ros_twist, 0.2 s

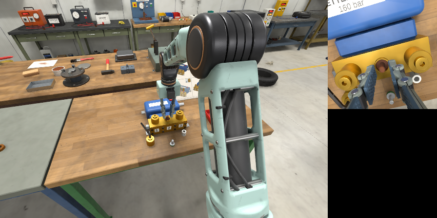R 549 95 983, 0 0 -100, 22 -98 0, 26. Base. Camera 5 132 1487, 76 -2 -65, -3 -100 0

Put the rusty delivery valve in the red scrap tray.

twist: {linear: {x: 0.002, y: 0.001, z: -0.036}, angular: {x: 0.00, y: 0.00, z: 0.00}}
gripper: {position: 0.026}
cmd_vel: {linear: {x: 0.000, y: 0.000}, angular: {z: 0.00}}
